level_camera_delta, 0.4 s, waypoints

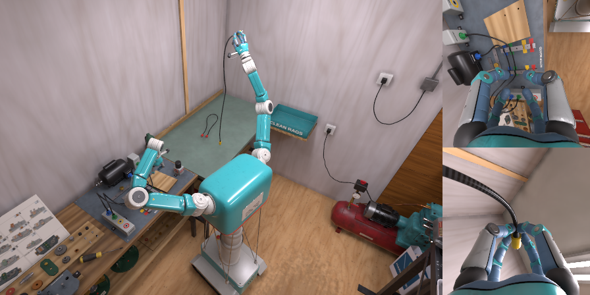R 108 475 1592, -39 -65 65, 70 -67 -25, 14, tips 0 -10 122, 9 0 123, 0 18 123, -18 0 124. L -351 1073 1042, -19 97 17, 98 18 4, 34, tips 0 24 123, 24 0 123, 0 -24 123, -24 0 123. Base. Camera 2226, 2 65 76, 100 -4 0

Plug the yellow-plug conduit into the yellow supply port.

R500500500500500500486t500523484i470500475m500464474r537500474 L500500500t500500500i500500500m500500500r500500500
